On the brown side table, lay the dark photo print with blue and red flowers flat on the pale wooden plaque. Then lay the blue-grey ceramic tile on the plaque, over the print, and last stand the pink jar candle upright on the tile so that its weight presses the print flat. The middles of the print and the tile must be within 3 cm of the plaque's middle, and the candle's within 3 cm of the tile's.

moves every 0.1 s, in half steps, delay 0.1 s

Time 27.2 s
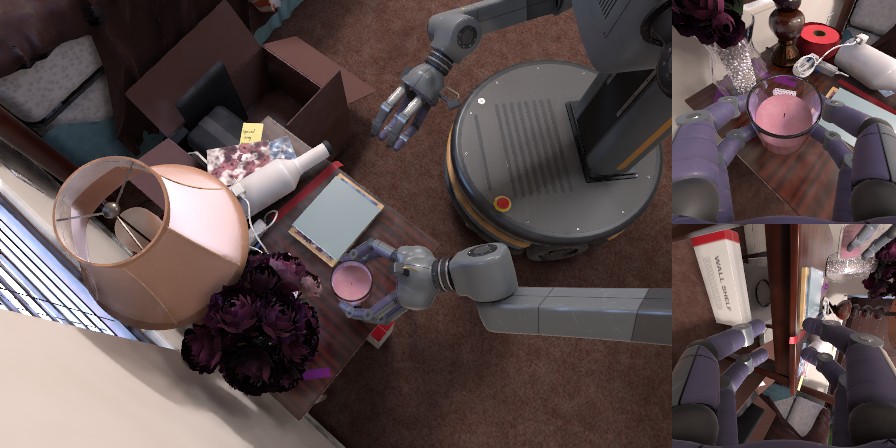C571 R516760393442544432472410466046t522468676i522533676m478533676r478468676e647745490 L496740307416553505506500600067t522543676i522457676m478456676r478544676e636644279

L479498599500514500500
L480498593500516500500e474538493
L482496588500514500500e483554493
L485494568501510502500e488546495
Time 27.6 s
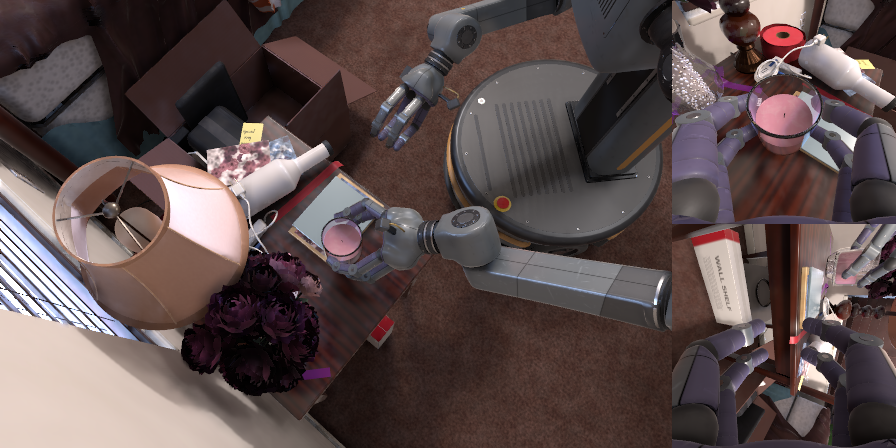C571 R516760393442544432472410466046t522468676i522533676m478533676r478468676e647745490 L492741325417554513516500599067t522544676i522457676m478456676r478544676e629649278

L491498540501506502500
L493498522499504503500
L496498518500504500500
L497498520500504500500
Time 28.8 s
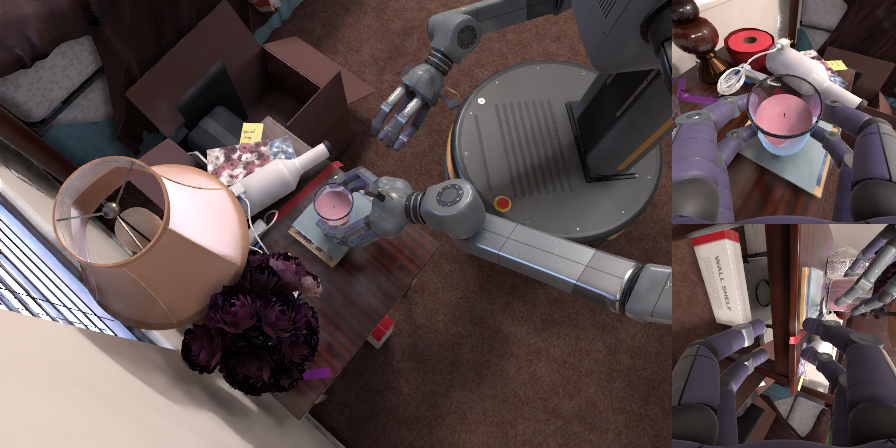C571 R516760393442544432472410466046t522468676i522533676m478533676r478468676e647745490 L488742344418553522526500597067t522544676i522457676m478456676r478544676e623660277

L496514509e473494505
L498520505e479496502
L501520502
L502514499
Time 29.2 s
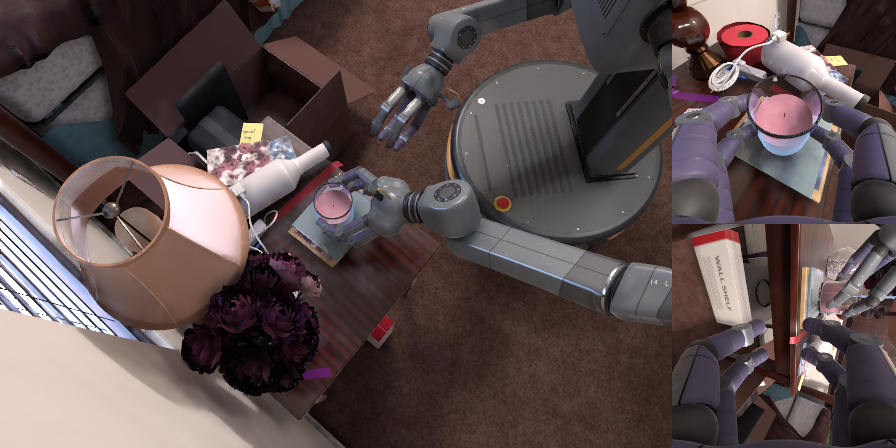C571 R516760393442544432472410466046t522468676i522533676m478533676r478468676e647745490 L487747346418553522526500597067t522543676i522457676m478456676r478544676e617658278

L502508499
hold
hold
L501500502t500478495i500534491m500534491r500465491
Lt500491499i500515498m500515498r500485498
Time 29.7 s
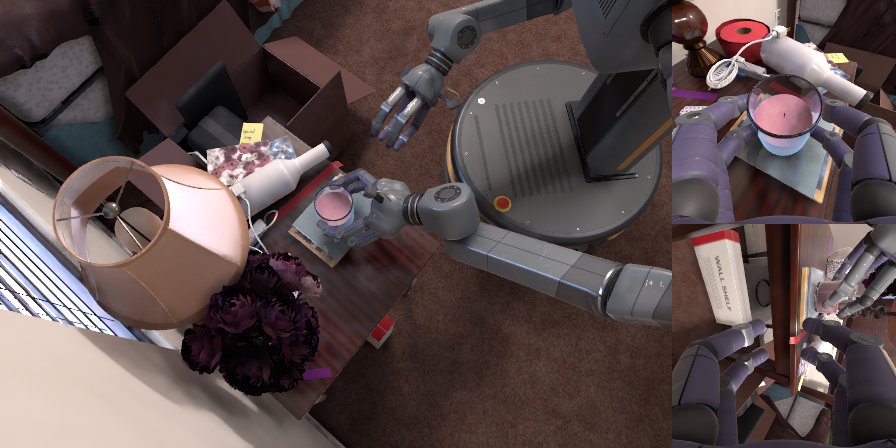C571 R516760393442544432472410466046t522468676i522533676m478533676r478468676e647745490 L488748346418553522526500596067t522544676i522457676m478456676r478544676e616658278

Lt500501500i500499500m500499500r500501500
Lt500502500i500498500m500498500r500502500
Lt500503500i500498500m500498500r500503500
Lt500503500i500497500m500497500r500503500
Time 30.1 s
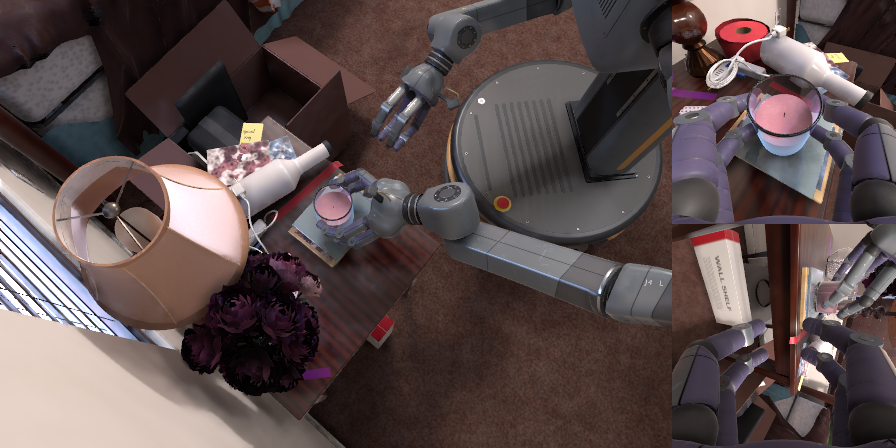C571 R516760393442544432472410466046t522468676i522533676m478533676r478468676e647745490 L487748346418553522526500596072t522546676i522454676m478454676r478546676e616658278

Lt500509500i500490500m500490500r500510500
Lt500516500i500482500m500483500r500516500
Li500486500m500486500
hold
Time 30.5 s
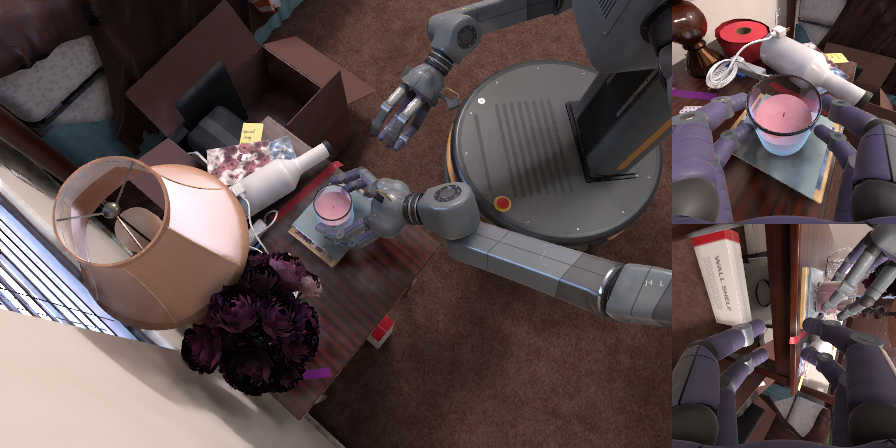C571 R516760393442544432472410466046t522468676i522533676m478533676r478468676e647745490 L488748346418553522526500596093t522556676i522444676m478444676r478556676e616658278

Lm500498500
hold
hold
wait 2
L507496496e509496500
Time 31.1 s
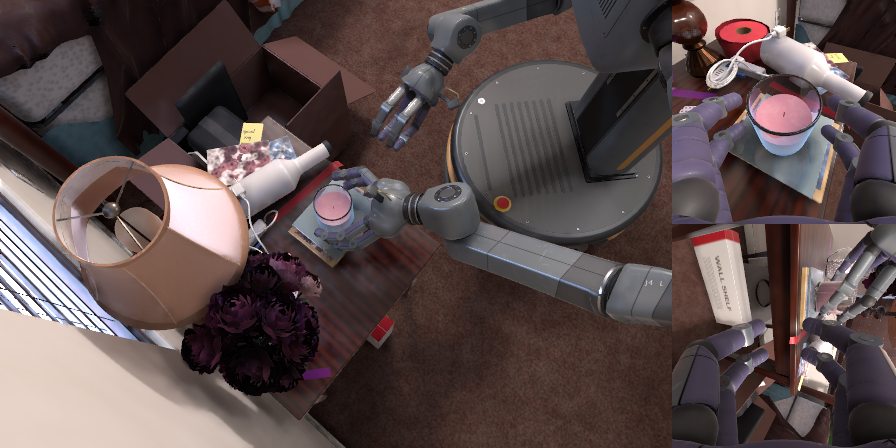C571 R516760393442544432472410466046t522468676i522533676m478533676r478468676e647745490 L488748346418553522526500596107t522563676i522437676m478437676r478563676e616658278

L517488494e524494499
L520484494e530498498
L518486495e529500499
L516488496e523490497
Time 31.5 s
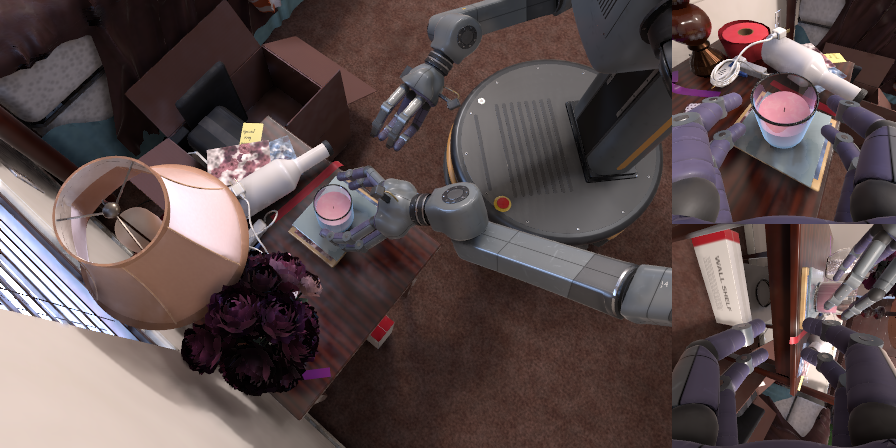C571 R516760393442544432472410466046t522468676i522533676m478533676r478468676e647745490 L491746345418553522526500596107t522563676i522437676m478436676r478563676e620658278

L516488496
L516490496
L518490495
L526482493e502442508
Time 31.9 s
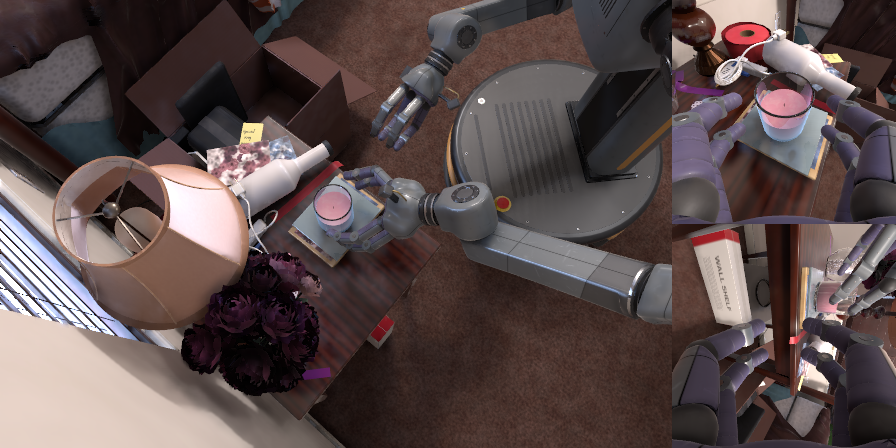C571 R516760393442544432472410466046t522468676i522533676m478533676r478468676e647745490 L495744344418553522526500596107t522563676i522437676m478436676r478563676e624655278

L534474492e504418512
L545466486e514408520
L555456485e530400527
L559454483e543406532
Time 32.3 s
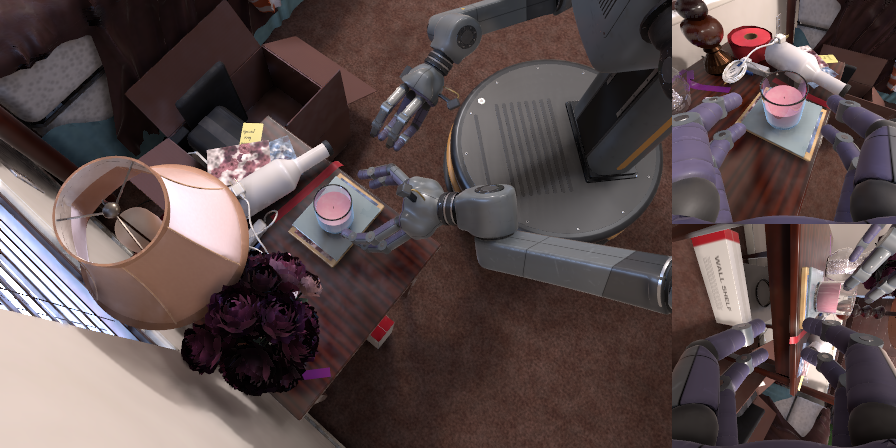C571 R516761393442544432472410466046t522468676i522533676m478533676r478468676e647745490 L503737342418552522526500597107t522563676i522437676m478436676r478563676e626639280

L556456482e550420535
L545464486e550446528
L532474493e543470518
L519486497e528486510
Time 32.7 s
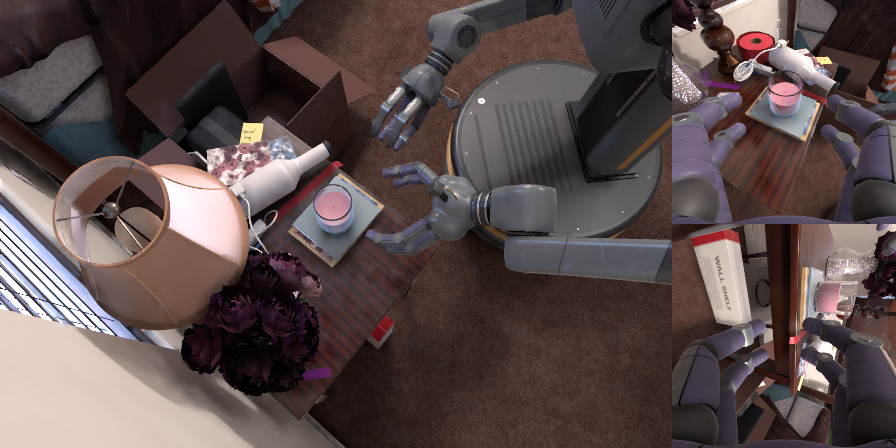C571 R516760393442544432472410466046t522468676i522533676m478533676r478468676e647745490 L515728338418552522526500597107t522563676i522437676m478436676r478563676e636622287

hold
hold
hold
hold
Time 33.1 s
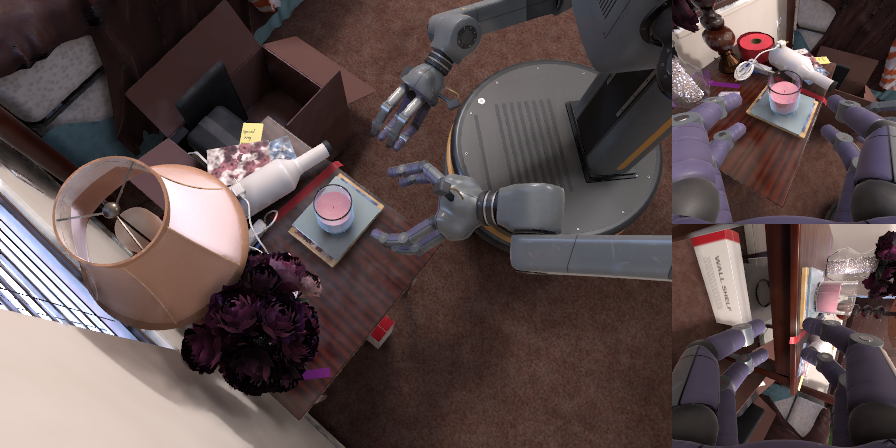C571 R516760393442544432472410466046t522468676i522533676m478533676r478468676e647745490 L516727338418553522526500596107t522563676i522437676m478436676r478563676e640620289

hold
hold
hold
hold
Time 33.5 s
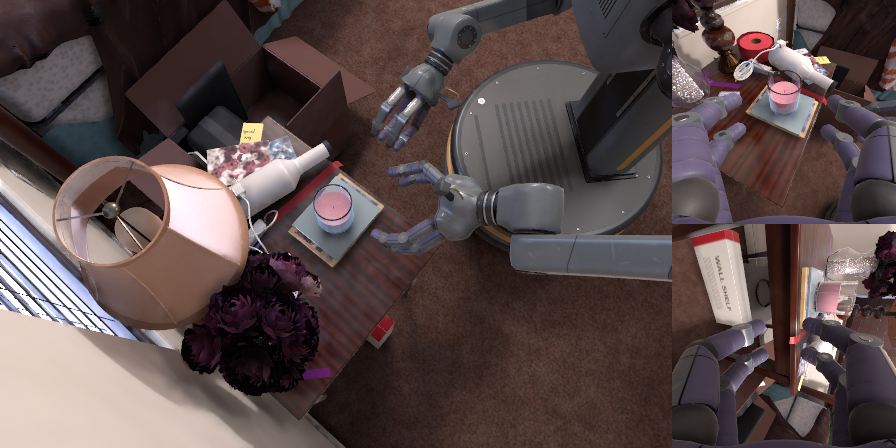C571 R516760393442544432472410466046t522468676i522533676m478533676r478468676e647745490 L516727338418553522526500596107t522563676i522437676m478436676r478563676e640620289

hold
hold
hold
hold
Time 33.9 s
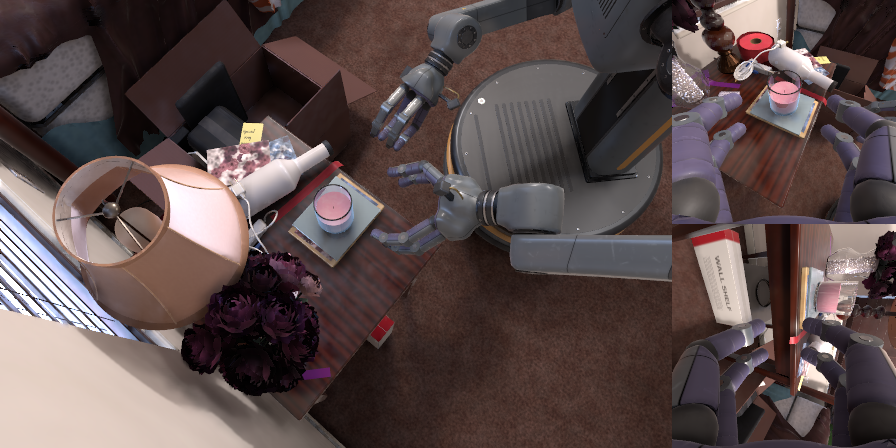C571 R516760393442544432472410466046t522468676i522533676m478533676r478468676e647745490 L516727338418553522526500596107t522563676i522437676m478436676r478563676e640620289

done
